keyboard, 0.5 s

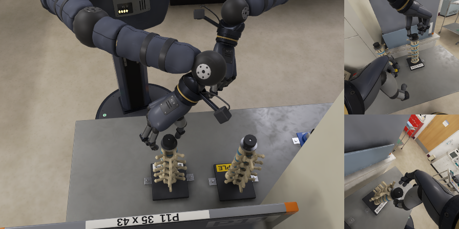R -11 675 390, 0 100 0, -91 0 -41, 48, tips 15 15 125, 24 78 125, 6 79 125, -10 40 65, -21 39 60. L 92 699 576, -41 91 -7, -16 0 99, 31, tips 16 -15 108, 16 -79 108, 6 -44 74, -10 -40 66, -21 -39 59. Base. Camera 926, 1 82 57, 100 -1 0

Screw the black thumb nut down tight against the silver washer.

R> a20 r20 w20 k2 q8 l1 z2 L> w1
